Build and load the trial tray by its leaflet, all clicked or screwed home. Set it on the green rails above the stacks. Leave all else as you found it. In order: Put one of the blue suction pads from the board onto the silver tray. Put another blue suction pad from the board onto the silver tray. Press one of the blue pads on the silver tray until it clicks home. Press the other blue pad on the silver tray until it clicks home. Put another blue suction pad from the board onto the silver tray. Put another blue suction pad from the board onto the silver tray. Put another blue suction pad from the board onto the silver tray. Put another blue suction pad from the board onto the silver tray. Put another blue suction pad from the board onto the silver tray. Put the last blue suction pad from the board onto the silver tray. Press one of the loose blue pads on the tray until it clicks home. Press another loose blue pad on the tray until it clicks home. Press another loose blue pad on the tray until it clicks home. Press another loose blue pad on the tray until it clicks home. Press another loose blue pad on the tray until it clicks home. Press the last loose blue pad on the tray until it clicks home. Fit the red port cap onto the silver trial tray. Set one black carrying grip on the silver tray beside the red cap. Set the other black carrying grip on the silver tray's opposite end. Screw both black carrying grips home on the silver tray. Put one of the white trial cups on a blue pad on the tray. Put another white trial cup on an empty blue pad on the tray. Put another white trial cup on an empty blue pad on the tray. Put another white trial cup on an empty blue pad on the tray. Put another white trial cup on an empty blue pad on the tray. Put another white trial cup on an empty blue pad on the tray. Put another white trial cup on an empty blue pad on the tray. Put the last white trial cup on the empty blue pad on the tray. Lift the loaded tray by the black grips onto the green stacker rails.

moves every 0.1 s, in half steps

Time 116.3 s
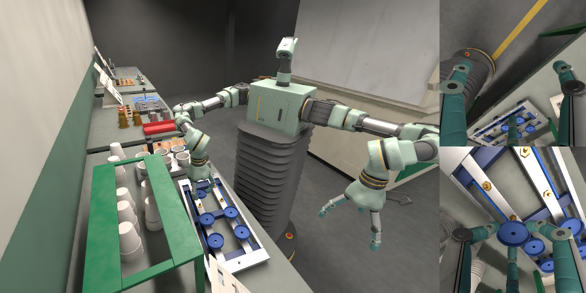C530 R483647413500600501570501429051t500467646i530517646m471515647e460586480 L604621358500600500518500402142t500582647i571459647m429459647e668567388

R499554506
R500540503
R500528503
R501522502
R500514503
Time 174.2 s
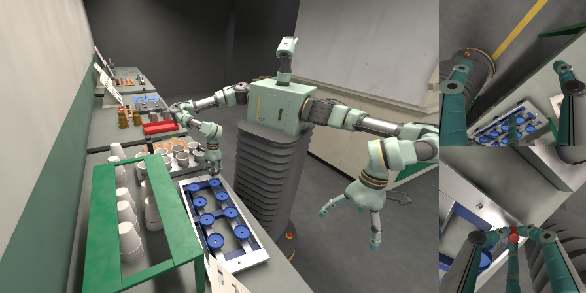C530 R495660468500600500585500552012t500487645i513508646m488508645e447597519 L604621358500600500518500402142t500582647i571459647m429459647e668567388

R500498503
R500494503
hold
R500494503
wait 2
Rt500515492i480488488m519488488
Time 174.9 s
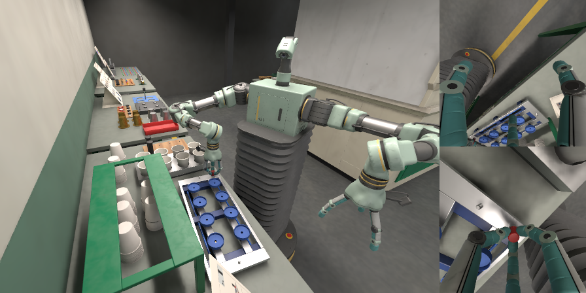C530 R495660468500600501585500552012t500487645i513508646m488508646e447597518 L604621358500600500518500402142t500582647i571459647m429459647e668568388

Rt500500499i499500500m501500500
Rt500499500i501501500m499501500
Rt500498500i502501500m498501500
Rt500497499i502501499m498501499
Rt500492500i506503499m494503499
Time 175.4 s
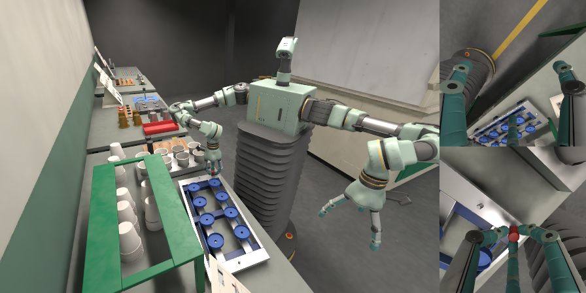C530 R495660468500600501585500552020t500483645i516509646m485510646e447597518 L604621358500600500518500402142t500582647i571459647m429459647e668568388

Rt500491501i506503500m493503500
Rm495502501
Rm497501501
hold
R501482502
R501454502
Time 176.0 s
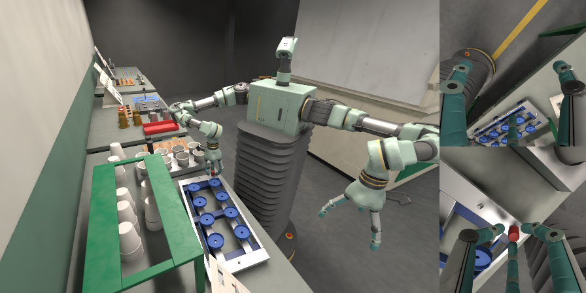C530 R495659468500600501585500552033t500475647i522512647m479512647e446596518 L604621358500600500518500402142t500582647i571459647m429459647e668568388

R486430511t500492500i507504500m493504500
R460426527
R429436549
R405448564m497502500
R390456574t500499500
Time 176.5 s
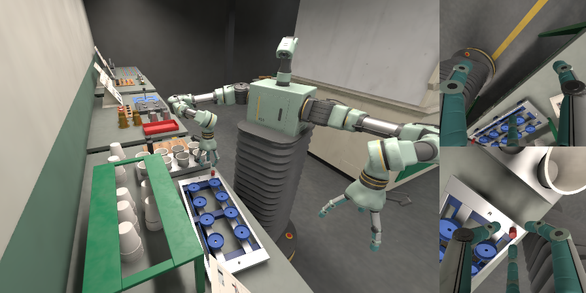C530 R487647474500600501585500552049t500468647i528516647m472516647e443587529 L604621358500600500518500402142t500582647i571459647m429459647e668568388

R382462577
R381466578
R381470578
R381474578
R379476580
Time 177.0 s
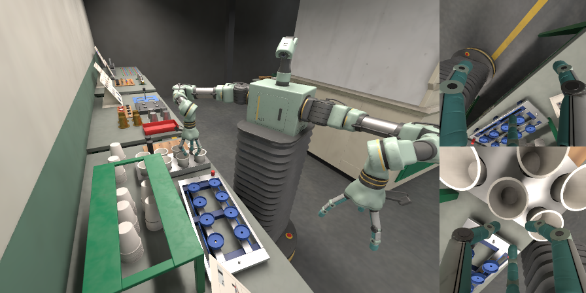C530 R463640489500600500585500552050t500467647i529516647m472517647e445578557 L604621358500600500518500402142t500582647i571459647m429459647e668568388

R379478580
R379480580
R379480580
R379480580
R379480580
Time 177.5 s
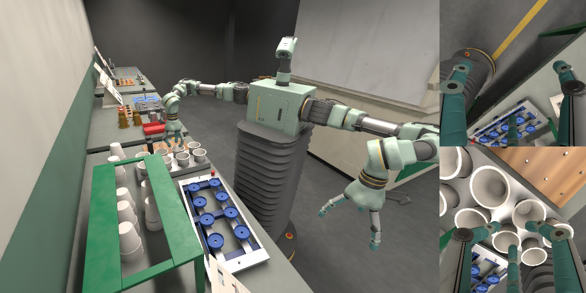C530 R438637504501600500585499552050t500467647i529516647m472517647e451575573 L604621358500600500518500402142t500582647i571459647m429459647e668568388

R379480580
R379482580
R379482580
R379482580
R379480577
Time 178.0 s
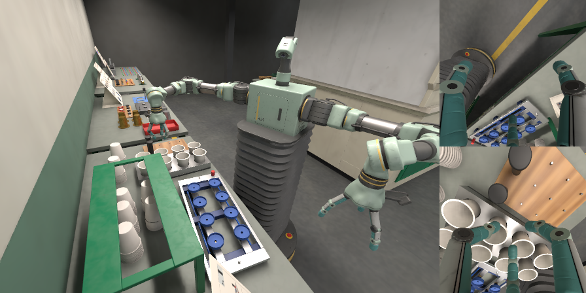C530 R416634518501600500585499552050t500467647i529516647m472517647e453573578 L604621358500600500518500402142t500582647i571459647m429459647e668568388

R381482575
R384484576e481490464 Le497500500
R402500566500500503500
R432524547
R464536526
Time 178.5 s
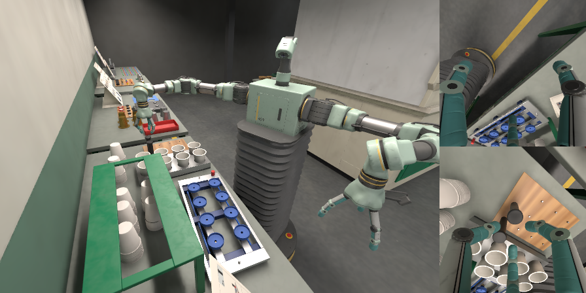C530 R392632533501600500585500552050t500467647i529516647m472517647e451572572 L604621358500600500518500402142t500582647i571459647m429459647e668568388

R488530510
hold
hold
hold
hold
hold
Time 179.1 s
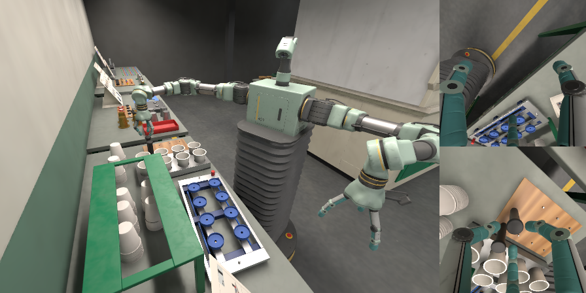C530 R390637535500600500585500552050t500467647i529516647m472517647e450574571 L604621358500600500518500402142t500582647i571459647m429459647e668568388

hold
R503496500
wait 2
R507518502
R509538505
R509554505
R505552506t500505500i496498500m504498500
R503540503t500512500i489494500m510494500
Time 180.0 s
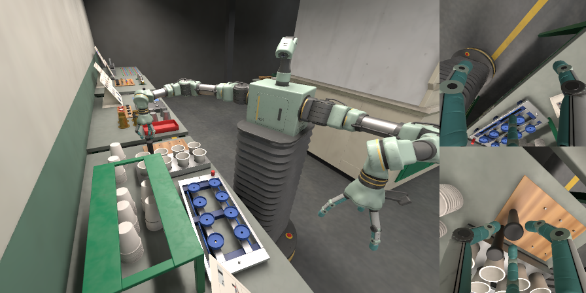C530 R391644535500600500585500552049t500468647i528516647m472516647e451576572 L604621358500600500518500402142t500582647i571459647m429459647e668568388

R501526502t500513500m510494500
R503512500t500513500i489494500m511494500
Rt500501499i497498499m503498499
Rt500504497i493496496m506496496
Rt500509494i487492492m513493492
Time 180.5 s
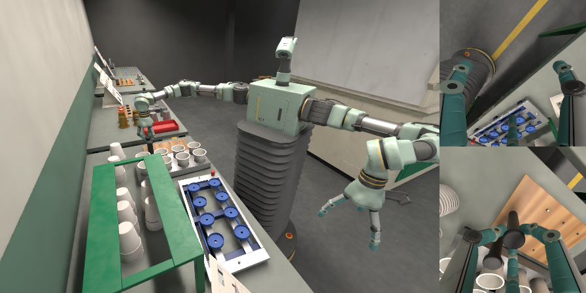C530 R391647535500600500585500552026t500480646i519510647m481510646e450577572 L604621358500600500518500402142t500582647i571459647m429459647e668568388

Rt500513493i483491490m517491490
hold
Rt500511495m515492492
Rt500510496i485492492
hold
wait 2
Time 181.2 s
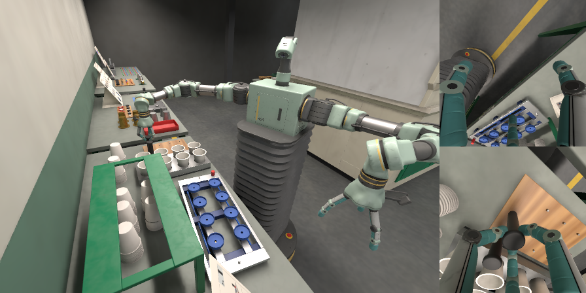C530 R391647535500600500585500552022t500482645i517510645m482509645e450577572 L604621358500600500518500402142t500582647i571459647m429459647e668568388

hold
R502480499
R504462499
R521440494
R541426487m516493492
R573422472
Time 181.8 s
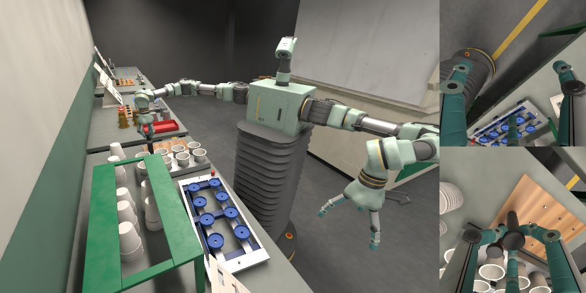C530 R393640534500600500585500552022t500482645i517510645m482509645e451575574 L604621358500600500518500402142t500582647i571459647m429459647e668568388

R599424461
R616430450
R623434445
R623438439500500497500
R622442435
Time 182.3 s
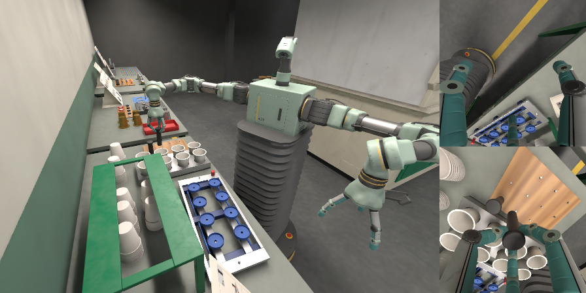C530 R414627525499600500585501552022t500482645i517510645m483510645e456572582 L604621358500600500518500402142t500582647i571459647m429459647e668568388

R623450429
R623462424
R623474416
R621484411e470492444
R617490406e464490426
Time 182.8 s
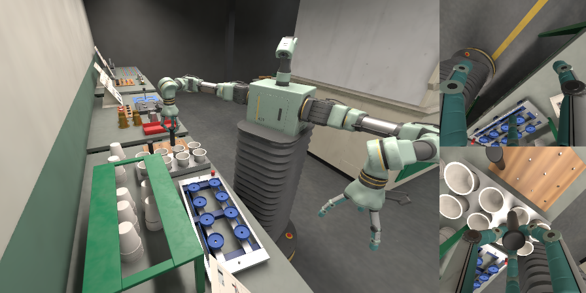C530 R436620511499600500585500552022t500482645i517510645m483510645e453571577 L604621358500600500518500402142t500582647i571459647m429459647e668568388

R611494402
R608498398
R604498393
R599500390
R596502387
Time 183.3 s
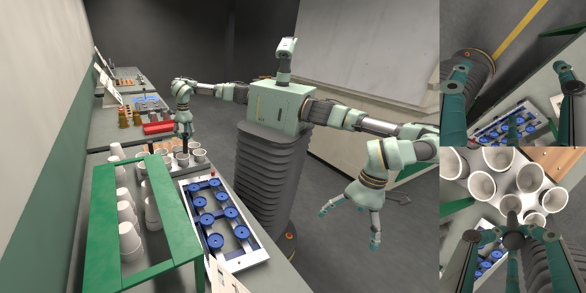C530 R459619488500600501585500552022t500482645i517510645m483510645e445570556 L604621358500600500518500402142t500582647i571459647m429459647e668568388

R591504383
R586508384m517494492
R574508391
R563506406
R542502438
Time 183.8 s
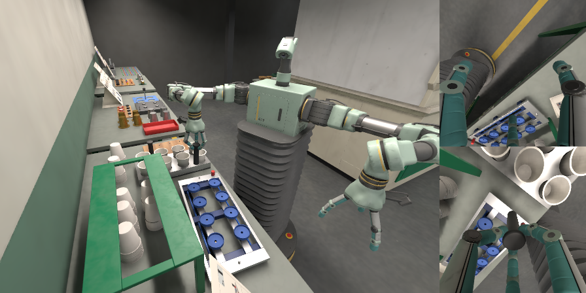C530 R475621467500600501585500552022t500482645i517510645m483510645e442572526 L604621358500600500518500402142t500582647i571459647m429459647e668568388

hold
R507498492
hold
hold
hold
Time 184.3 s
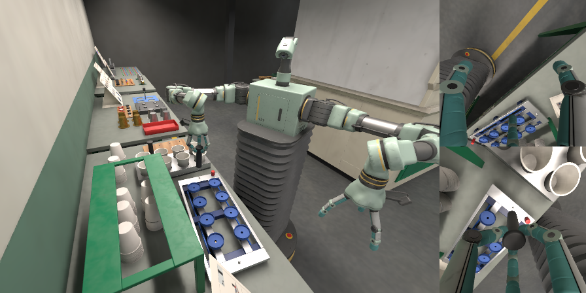C530 R479621461500600500585500552022t500482645i517510645m483510645e443572521 L604621358500600500518500402142t500582647i571459647m429459647e668568388

hold
R500498503
R498500504
hold
hold
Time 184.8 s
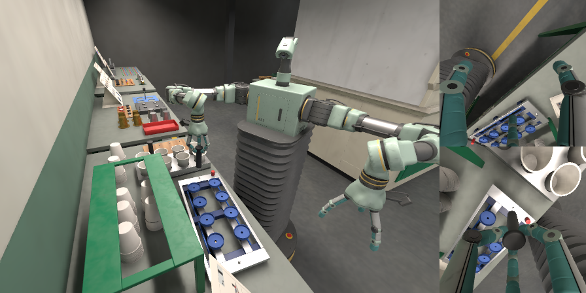C530 R478622461500600500585500552022t500482645i517510645m483510645e443572521 L604621358500600500518500402142t500582647i571459647m429459647e668568388

Rt500509496i484492491
hold
hold
R498520504500500497500
R497544505502500496500
R495566507502500493500
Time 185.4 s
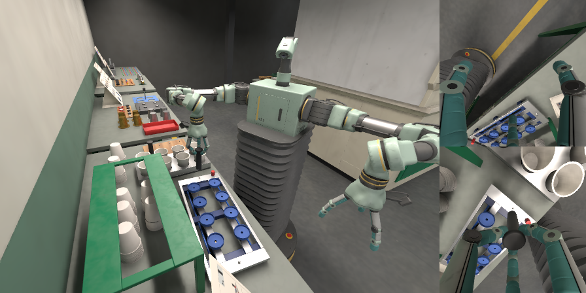C530 R478626461502600501585498552022t500482645i517510645m483510645e443574522 L604621358500600500518500402142t500582647i571459647m429459647e668568388

R495574507502500493500
R497564505
R498548504
R500532503
R501524502
